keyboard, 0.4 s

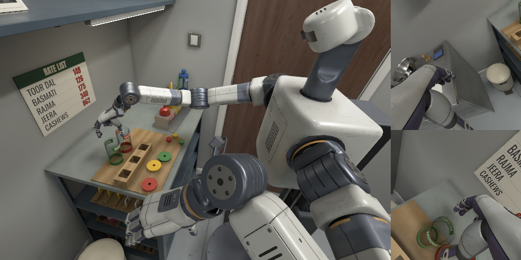R -338 565 670, 1 100 0, -100 1 -8, 80, tips 14 -1 124, 23 95 125, 6 95 126, -10 40 66, -22 39 60. L -34 404 192, 0 100 0, 100 0 -8, 96, tips 15 12 123, 21 -106 124, 4 -106 125, -13 -107 122, -28 -104 102. Base. Camera 1589, 4 61 79, 100 -7 0

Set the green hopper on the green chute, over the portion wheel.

R> a2 f10 s4 q1
